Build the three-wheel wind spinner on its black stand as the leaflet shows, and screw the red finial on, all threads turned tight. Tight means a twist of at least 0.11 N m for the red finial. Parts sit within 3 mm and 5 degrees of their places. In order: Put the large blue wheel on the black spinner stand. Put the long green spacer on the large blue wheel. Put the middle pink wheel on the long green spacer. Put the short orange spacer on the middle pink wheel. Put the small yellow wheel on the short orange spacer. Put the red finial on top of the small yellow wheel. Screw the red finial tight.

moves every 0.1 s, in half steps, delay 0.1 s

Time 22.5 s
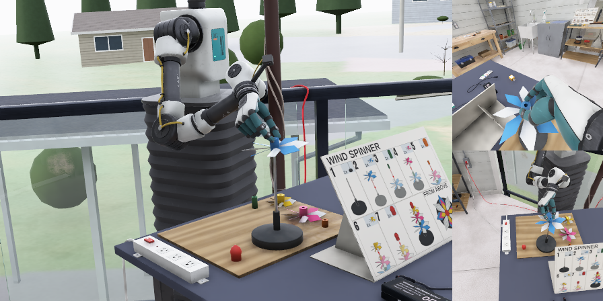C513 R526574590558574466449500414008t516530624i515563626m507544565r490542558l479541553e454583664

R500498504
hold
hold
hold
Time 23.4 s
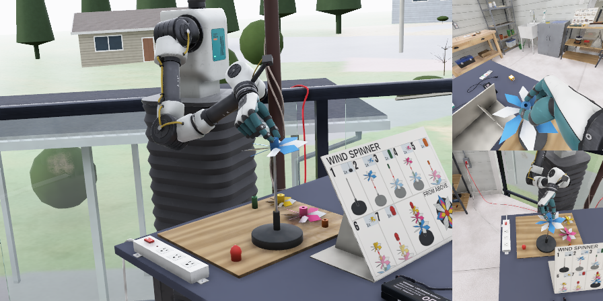C513 R526574590558574466449500414008t516530624i515563626m507544566r490542559l479541553e453583664

R502520500t498505498i501493498r500500501
R502524500t498507498r499500500
R502522500t498508498i502491498m500500499r500500499
R500522502t500509498m500501498r500501498l500500499
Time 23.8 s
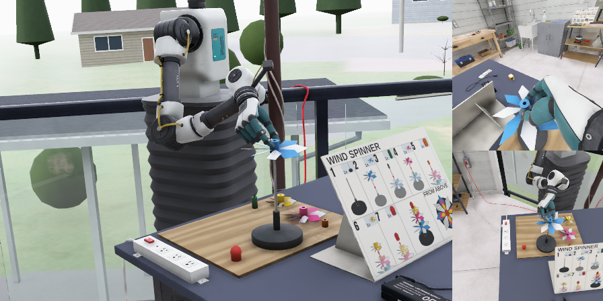C513 R526578589558575466449500414009t515530624i515563626m507544566r490542559l479541553e453583665

R500534502i501491497r500501498l500501498
R500554502t500510497i501491497m500501498r500501498
R502570500t500512497i501490497
R502582500t501513496
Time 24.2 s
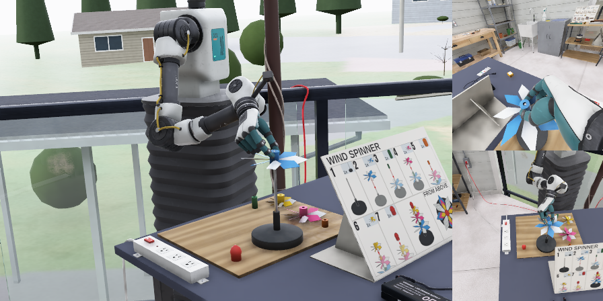C513 R525586590558574466449500414009t514529624i516561625m507545564r490543557l478542551e451585668

R502590500t502513497
R502592500
R504588500
R502582500
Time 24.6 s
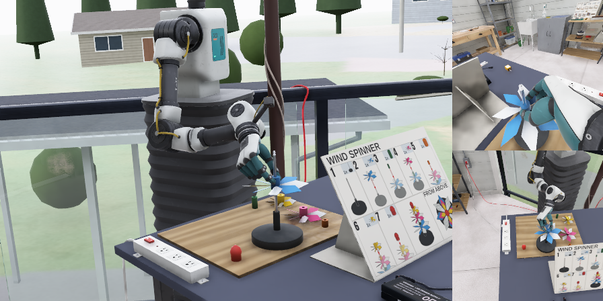C513 R525603589558574466449500414009t514529624i515561625m507545563r490543556l478542551e449588675

R502566500
R502546500t502510498i501493498
R504526500t500503499i500498499
R504512500t500499500i500501500
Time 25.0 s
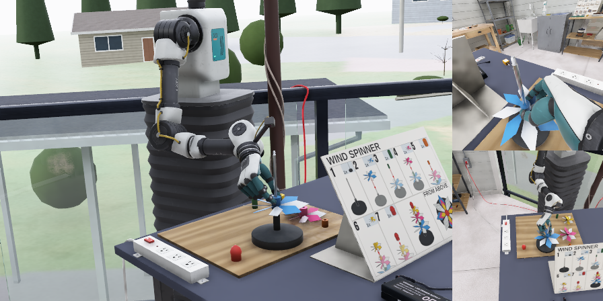C513 R525616590558574466449500414010t514529625i515561625m507545563r490543556l478542551e449589679

R502504500t500497500i500503500
Rt500495500i500505500
Rt501494500i500508500m500498503r500499502l501498502
Rt501497500i500506500m500499503r500497504l500499502
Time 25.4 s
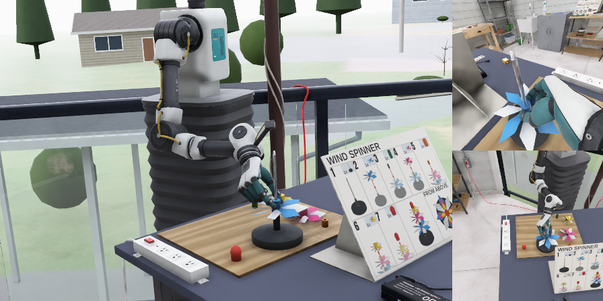C513 R526617589558574466449500414016t514525625i515566625m507545563r490543556l478542551e450590680

Rm499498508r500498506l500498505
Rm499499507r500499503
R498494504t500501500m499500506r500500502
R485484511500498500500m500500502r500500502l500500502
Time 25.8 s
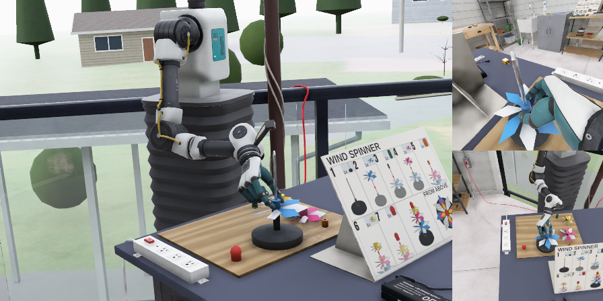C513 R526617589558574466449500414019t515522625i515571625m506543572r490541562l478539556e450590679

R469474524500492502500m500501502
R457468548502480504500r500500502l501500502
R456466573502470508500r500500502
R463474588503462510500r500500502
